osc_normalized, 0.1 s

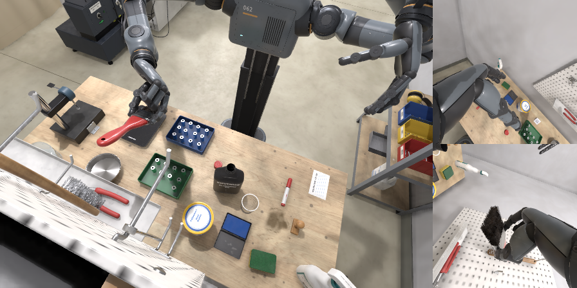R 720 -143 493, 95 2 -32, 4 98 19, 29, tips 16 14 124, 26 73 125, 6 45 63, -14 43 57. L 529 301 620, 49 -63 -60, -51 -77 39, 96, tips 17 13 122, 29 -106 123, 6 -107 125, -18 -107 121. Camera 964 148 943, -47 -17 -87, -40 92 4

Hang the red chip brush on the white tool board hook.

[0.069, -0.069, 0.002, -0.023, -0.053, 0.002, 0.71, 0.000, 0.000, 0.000, 0.000, 0.000, 0.000, 0.000, 0.000, 0.000, 0.000, 0.000, 0.000, 0.000, -0.002, 0.000, 0.000, 0.000, 0.000, -1.00, 0.000, 0.000, 0.000, 0.000, 0.000, 0.000, 0.000, 0.000, 0.000, 0.000, 0.000, 0.000]
